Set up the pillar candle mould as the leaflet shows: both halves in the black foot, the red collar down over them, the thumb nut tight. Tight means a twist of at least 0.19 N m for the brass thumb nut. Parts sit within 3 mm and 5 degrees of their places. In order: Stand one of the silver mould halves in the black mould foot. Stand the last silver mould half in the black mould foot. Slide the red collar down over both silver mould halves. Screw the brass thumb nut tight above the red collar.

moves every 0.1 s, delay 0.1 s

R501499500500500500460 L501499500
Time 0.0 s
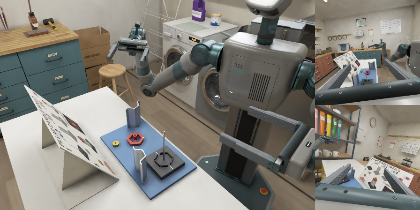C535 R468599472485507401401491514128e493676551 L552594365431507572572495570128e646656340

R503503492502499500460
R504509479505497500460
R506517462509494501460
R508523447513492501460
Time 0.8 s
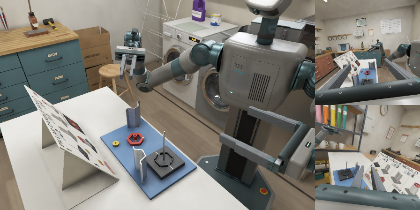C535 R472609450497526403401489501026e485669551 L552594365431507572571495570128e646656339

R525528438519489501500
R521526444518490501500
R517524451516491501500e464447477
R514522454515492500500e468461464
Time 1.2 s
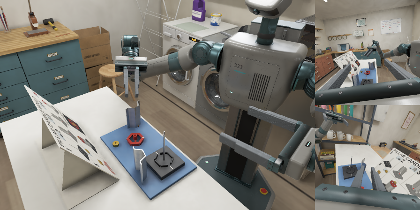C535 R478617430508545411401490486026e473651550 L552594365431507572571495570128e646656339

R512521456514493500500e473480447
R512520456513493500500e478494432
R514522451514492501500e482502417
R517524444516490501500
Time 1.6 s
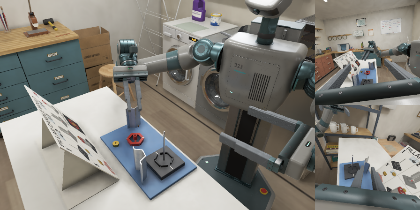C535 R482624417515557419403493477026e463641537 L552594365431507572571495570128e646656340

R518527439517490501500
R519530439516490501500
R517530448514492502500
R514528461511494502500
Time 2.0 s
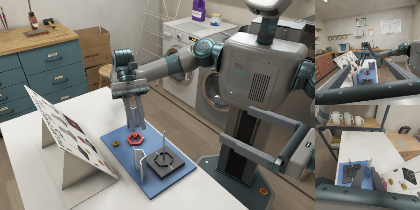C535 R486633398523570432406498466026e459642509 L552594365431507572572495570128e646656340

R510520476507496501500
R506512488
hold
hold
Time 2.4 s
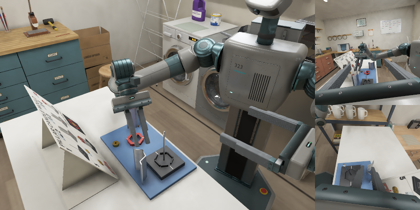C535 R489639390525575439408500462026e460643495 L552594365431507572572495570128e646656339

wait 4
R501498501
hold
hold
R503506497
R505514492
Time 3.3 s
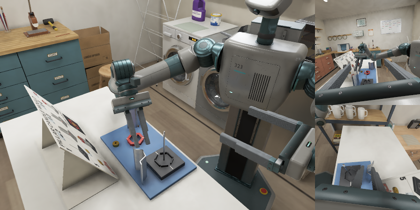C535 R489640390525575439408500462026e460643495 L552594365431507572572495570128e647656340

R506520489
R506519489
R504513493
R503506496500500501500
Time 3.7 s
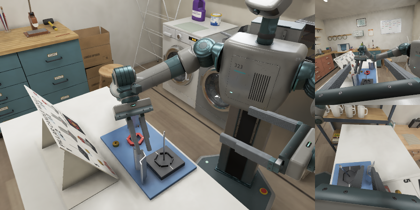C535 R490645387525575439408500462026e462646494 L552594365431507572572495570128e646656340

hold
hold
hold
hold
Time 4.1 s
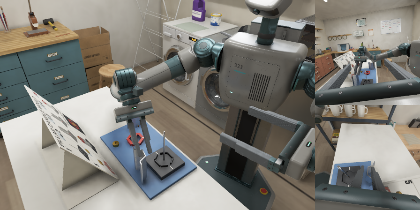C535 R491646386525576440408500462026e462647493 L552594365431507572572495570128e646656340

R500499501500500500474
hold
hold
R501499501
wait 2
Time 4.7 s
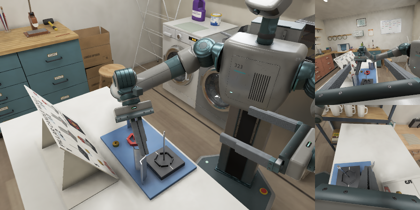C535 R491646386525576440408500462002e462647493 L552594365431507572572495570128e646656340

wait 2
R501485504
R501471510500499500500
R500462527500497500500
R500464547500495500500
